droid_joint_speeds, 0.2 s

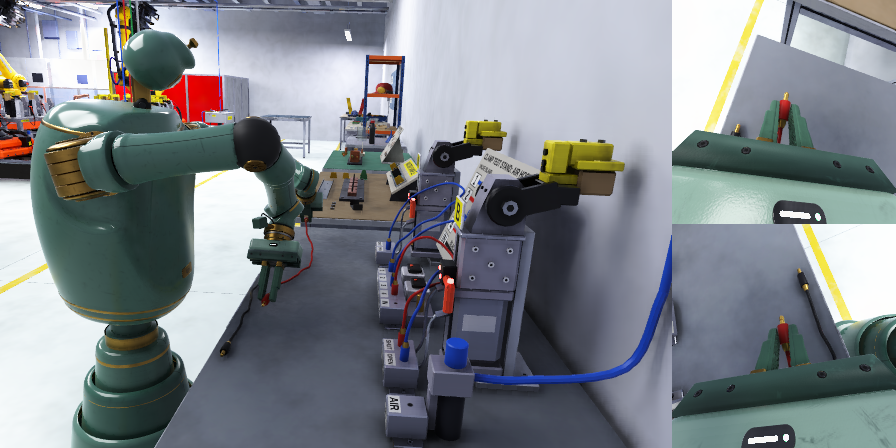R joints 111 4 -126 104 140 -113 47, 377 -136 77, -7 -64 -77, -99 14 -3, 14. L joints 102 75 -118 114 96 -121 1, 385 515 77, -5 64 -77, 100 8 0, 14. Torso joints 323. Base. Camera 559 -1049 494, -4 96 -27, 100 5 3

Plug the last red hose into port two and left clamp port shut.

[0.44, 0.24, 0.37, 0.12, 0.41, 0.07, 0.23, 1.00, 0.08, 0.15, 0.75, 0.05, 1.14, -0.69, 0.44, 1.00, 0.015, 0.000, 0.000, 0.00]
